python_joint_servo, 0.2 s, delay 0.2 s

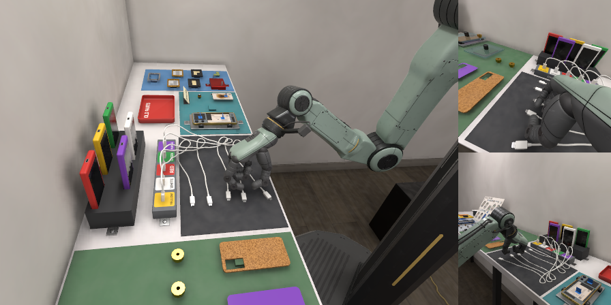R joints -42 -1 124 20 -88 9, 337 382 26, -29 24 -93, 69 72 -3, 8, tips 22 37 129, 24 76 130, 8 52 90, -14 48 80. Torso joints 623. Base. Camera 108 832 532, 44 -66 -61, -79 -61 9
arm.servo_j([-0.730, -0.015, 2.172, 0.350, -1.528, 0.157])
arm.gripper.move(0.008)
arm.move_thumb(0.022, 0.037, 0.129)
arm.move_index(0.024, 0.076, 0.130)
arm.move_middle(0.008, 0.052, 0.090)
arm.move_ring(-0.014, 0.048, 0.080)
torso.move(0.623)
base.move(0.000, 0.000, 0.000)

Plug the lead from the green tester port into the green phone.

arm.servo_j([-0.744, -0.006, 2.154, 0.315, -1.505, 0.201])
arm.gripper.move(0.009)
arm.move_index(0.023, 0.076, 0.130)
